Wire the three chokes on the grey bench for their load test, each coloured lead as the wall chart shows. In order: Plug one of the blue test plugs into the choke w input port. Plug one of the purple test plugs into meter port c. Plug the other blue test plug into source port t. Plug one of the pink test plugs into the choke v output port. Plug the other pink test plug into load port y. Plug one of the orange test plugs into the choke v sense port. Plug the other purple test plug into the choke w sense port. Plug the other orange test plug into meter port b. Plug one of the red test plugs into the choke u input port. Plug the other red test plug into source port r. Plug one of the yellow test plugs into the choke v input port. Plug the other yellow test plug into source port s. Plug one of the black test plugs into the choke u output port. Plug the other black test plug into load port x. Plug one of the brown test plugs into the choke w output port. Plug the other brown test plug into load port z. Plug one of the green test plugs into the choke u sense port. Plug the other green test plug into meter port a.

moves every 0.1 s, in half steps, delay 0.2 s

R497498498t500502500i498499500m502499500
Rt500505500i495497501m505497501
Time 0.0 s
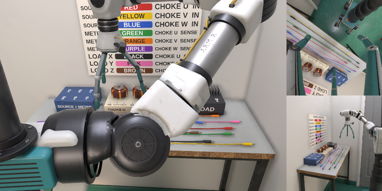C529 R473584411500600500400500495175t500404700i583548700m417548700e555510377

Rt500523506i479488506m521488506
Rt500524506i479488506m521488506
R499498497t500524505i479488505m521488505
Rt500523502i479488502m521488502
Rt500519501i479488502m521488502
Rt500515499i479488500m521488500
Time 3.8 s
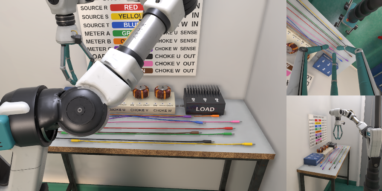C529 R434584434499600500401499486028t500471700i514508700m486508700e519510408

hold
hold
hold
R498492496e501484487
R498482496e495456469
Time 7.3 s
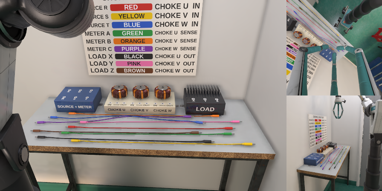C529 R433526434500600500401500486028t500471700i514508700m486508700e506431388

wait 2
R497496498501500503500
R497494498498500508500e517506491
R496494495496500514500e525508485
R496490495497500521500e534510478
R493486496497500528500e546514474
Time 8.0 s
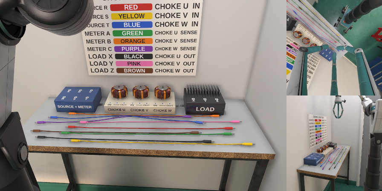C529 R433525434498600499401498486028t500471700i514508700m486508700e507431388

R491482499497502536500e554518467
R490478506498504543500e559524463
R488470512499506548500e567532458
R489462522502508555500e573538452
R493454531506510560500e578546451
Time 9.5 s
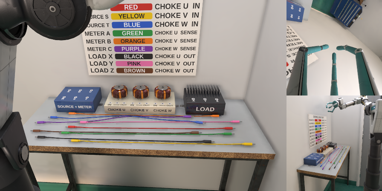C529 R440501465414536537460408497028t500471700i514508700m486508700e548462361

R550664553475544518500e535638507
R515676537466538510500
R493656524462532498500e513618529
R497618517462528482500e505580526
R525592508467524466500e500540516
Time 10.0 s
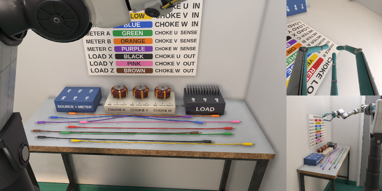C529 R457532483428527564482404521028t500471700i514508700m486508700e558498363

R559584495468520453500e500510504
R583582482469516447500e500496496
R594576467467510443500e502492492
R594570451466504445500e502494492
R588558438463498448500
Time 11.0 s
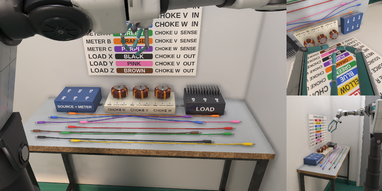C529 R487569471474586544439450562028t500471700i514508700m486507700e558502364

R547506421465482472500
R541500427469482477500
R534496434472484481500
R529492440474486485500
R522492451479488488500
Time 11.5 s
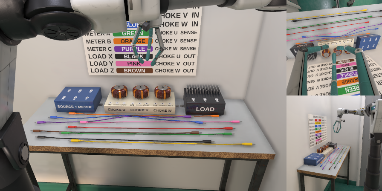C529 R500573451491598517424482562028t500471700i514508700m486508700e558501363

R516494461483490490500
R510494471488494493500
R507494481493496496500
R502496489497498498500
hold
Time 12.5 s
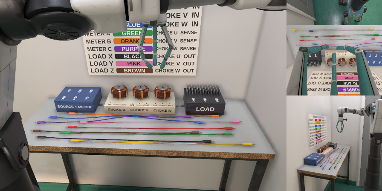C529 R507572439500600500417500556028t500471700i514508700m486508700e558501363

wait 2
R481496517
R464496537
R444498562
R432498578e467566606
R426498586e459560613
R426496586500500500500e452552609
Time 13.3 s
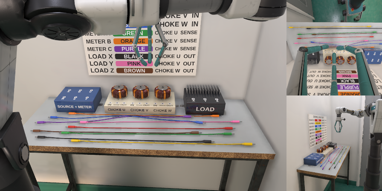C529 R499572448500600500417500556028t500471700i514508700m486508700e555511376

R432496576e452542592
R445496561e458532570
R465498535e474518540
R482498515e488510516
hold
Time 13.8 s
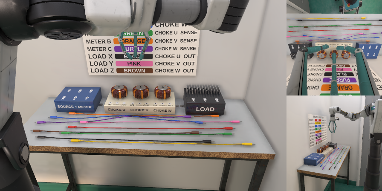C529 R487572463500600499417500556028t500471700i514508700m486508700e546519395

hold
hold
R520512493502510501500
R544526489502520501500
R571544482502530504500
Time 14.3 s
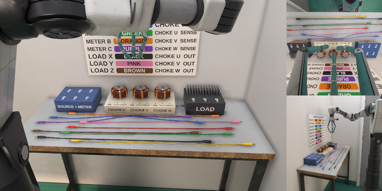C529 R486572465500600500417500556028t500471700i514508700m486508700e544520398

R584556480502536504500
R594564479503540502500
R597566478503544502500
R598566477505544503500
R598566477505544503500
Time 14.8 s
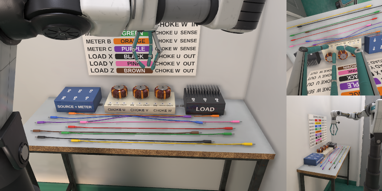C529 R502584462498600501433498575028t500471700i514508700m486508700e552517384

R598566477506544501500
R599568478506544501500
R599568478506544501500
R599568478506544501500
R598566477506544501500
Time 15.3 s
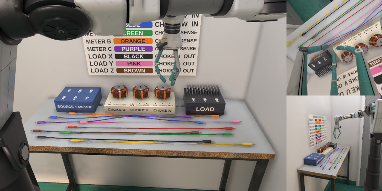C529 R525599457497600506462494592028t500471700i514508700m486508700e557508369

R598568477504544500500
R592572478504544500500
R587578479505544499500
R580584480505544499500
R571586482505542499500
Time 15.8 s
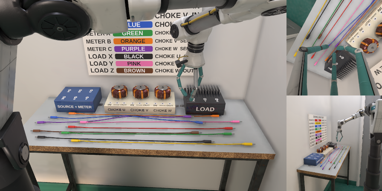C529 R548617453499599510499490599028t500471700i514508700m486508700e558503363

R558580485505538499500
R544566489505530499500
R524542491504520498500
hold
R500502496
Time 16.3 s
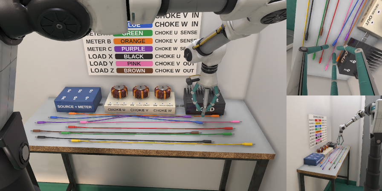C529 R560633450502599513523487596028t500471700i514508700m486508700e558507365

hold
hold
Rt500513500i498499500m502499500
Rt500512500
Rt500513500i498499500m502499500
hold
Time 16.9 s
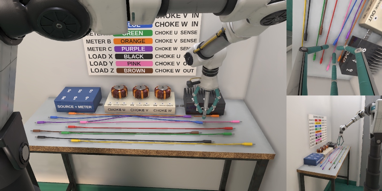C529 R561634450503599513526486596021t500478700i513507700m487507700e558508365

hold
hold
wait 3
R485526502
R473554507
R471566510
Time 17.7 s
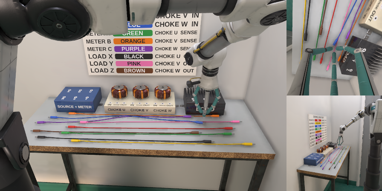C529 R561634450503599513526486596014t500487700i512506700m488506700e558508365

R482554510
R491534507
R496518500500498500500
R498506492500490500500
R497500486500478500500
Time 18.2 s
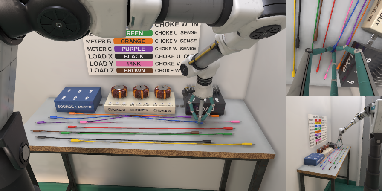C529 R558646452503599513526486596014t500487700i512506700m488506700e556516370

R498498480502468501500
R498498480502464501500
R499496483500470500500
R498496487500480500500
R496496491500488500500i500498500
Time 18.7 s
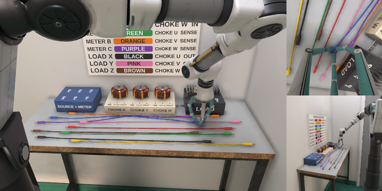C529 R557647450501599514510486599014t500487700i511507700m488506700e557515369

hold
R498498496i500498499
Ri500498499
hold
hold
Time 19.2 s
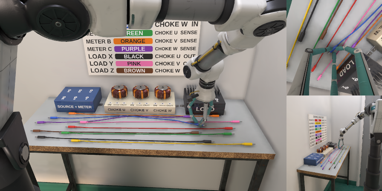C529 R557647449499599514500486599014t500487700i511506699m488506700e557514368

R497486498498498499500i500499501
R497474498498494499500t500500499
R496466500498484499500i499501501
R495466501497476498500
R495476501497472498500t500500501i500501500
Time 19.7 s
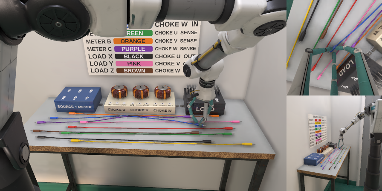C529 R557645449499599513498487599013t500487700i512505700m488506700e557513368

R496486500
hold
hold
hold
R497494498498490499500
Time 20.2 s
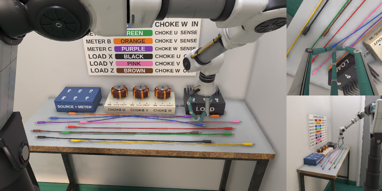C529 R557641449498599511484489598014t500487700i511507700m488506700e557512367

R496494500497478498500
R493490500495466497500
R492490502492460498500
R492488502492456498500
R492488502492456498500
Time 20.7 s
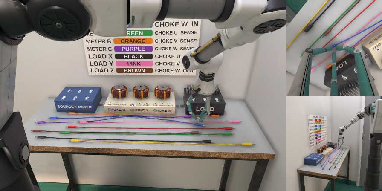C529 R556640449498600509470491595014t500487700i511507700m488506700e557512368

R492488502493456496500
R492488502494456494500
R492488502494456494500
R490488501494456494500
R490488501494456494500
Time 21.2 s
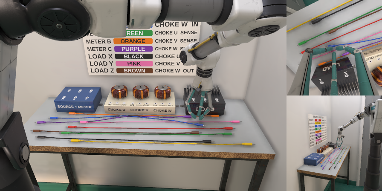C529 R555639450499600503440497580014t500487700i511507700m488506700e557515370

R489488503494454494500
R490488501495454492500
R490488501495456492500
R491488499497456493500
R491488499497456493500
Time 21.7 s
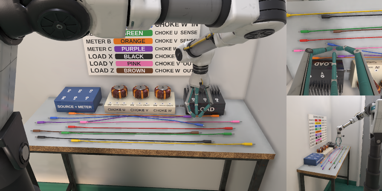C529 R553636451504600498415504552014t500487700i511507700m488506700e556517372

R490488501498456492500
R488488500498456492500
R488490500498456492500
R491490499498458492500
R492490498500462493500
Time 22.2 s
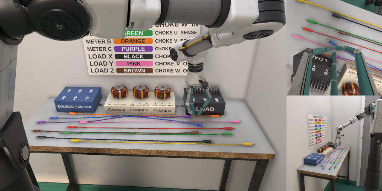C529 R552635451509600498403509524014t500487700i511507700m488506700e556517372

R494492499499470495500
R495494497499480497500
R497496498
hold
hold
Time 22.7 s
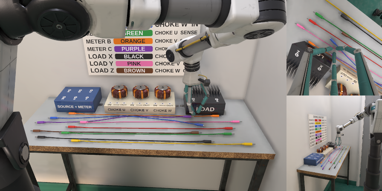C529 R551633452513599500401513500014t500487700i511507700m488506700e556517372

hold
hold
R499496497
hold
R499496497
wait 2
Rt500489500i502501500m498501500
hold
Rt500489500
Rt500493500
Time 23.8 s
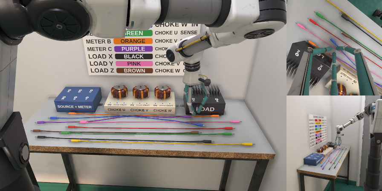C529 R551633452513599500401513500016t500484700i512507700m488507700e556516371

hold
hold
hold
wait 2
R506508494501510503500
R512520491501520505500
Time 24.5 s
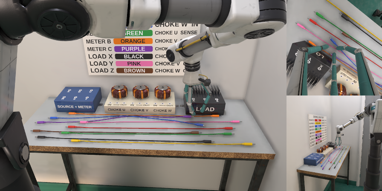C529 R551633452513599500401513500027t500471700i513508700m487507700e556516371

R518530485500530507500
R521536484502534508500
R520538486502534508500
R517540487502528508500
R509538489501518505500
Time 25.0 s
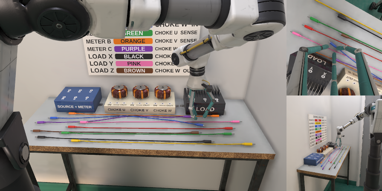C529 R555639450509600499402509518027t500471700i513508700m487507700e556517372

R504532493501510503500
R499522497
R499512497
R497506498
hold
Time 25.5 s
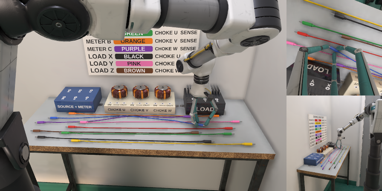C529 R557647448505600498404505529027t500471700i513508700m487507700e555521373

R497498498t500500499
hold
Rt500501499
hold
R497498498
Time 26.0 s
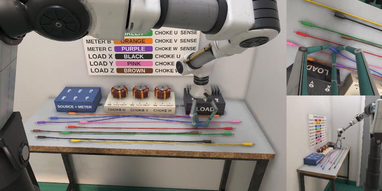C529 R557648448505600498404506529027t500471699i513508700m487507700e555522373

Rt500500501
R497500498
Rt500499502
hold
hold
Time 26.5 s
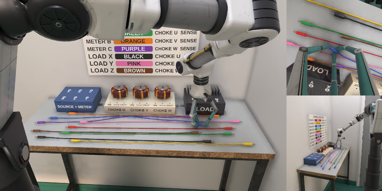C529 R556648448505600498404506529027t500471700i513508700m487507700e555522373

Rt500501499
Rt500502497i496498499m504498500
Rt500502496
Ri497498500
Rt500499500
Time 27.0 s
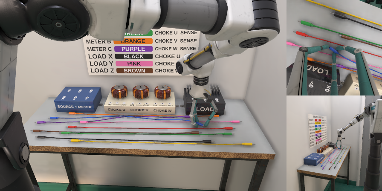C529 R556648448505600498404506529023t500472698i511506699m489506700e555522373

R499496497t500499502i497499500m503499499
Ri496499499m504499499
Rt500500502i495499499m505499499
Rt500499502i494499498m505499498
Rt500499502m505499498
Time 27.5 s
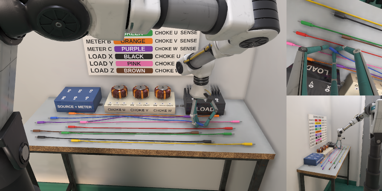C529 R557648448505600498404505529022t500471699i510505700m490506700e555522373

Rm506499498
hold
hold
R494498499497500489500
R491498499495500481500
R488496500492500474500
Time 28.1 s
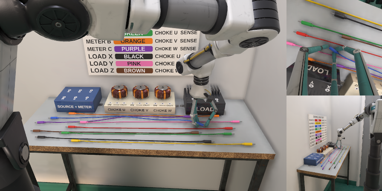C529 R557648448506600498404506529022t500470701i510505700m490506699e555522373

R491494499491500472500t500501498i500501500m501500500
R491496499491500472500
R491496499492500470500
R490496501492500470500i498500499e481532533
R490496501492500470500i497499499e479534532
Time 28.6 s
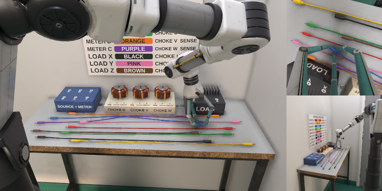C529 R556647448524597492407526528022t500471699i511506700m490506700e553527376

R490496501492500470500i496499498m503499499
R491498499491500472500i495498498
R490498501491500472500
R491498499491500472500
R488500500492500470500
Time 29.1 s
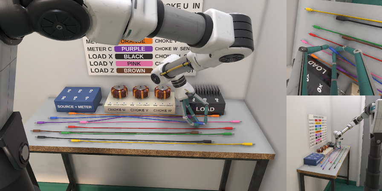C529 R556647448547587486416549525021t500471699i509505699m490505700e547536384

R491500499492500470500
R491500499492500470500
R491500499491500472500
R491500499491500472500
R493500500493500473500
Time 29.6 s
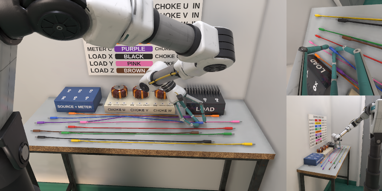C529 R556647448563575481428566522021t500471699i509505699m490505700e542543389

R494498499495500481500
hold
R498498496500498496500
R499498497
hold
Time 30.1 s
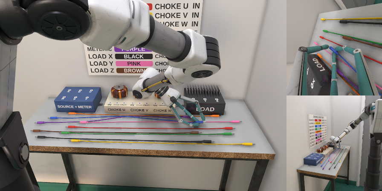C529 R555646449573565478438576519021t500471699i509505699m490505700e535550394

R498496499500500500500
Rt500512501i498499501m504499500
Rt500511501i496499502m506498500
Rt500512500i494499502m509497499
Rt500506499i492498500m511497497
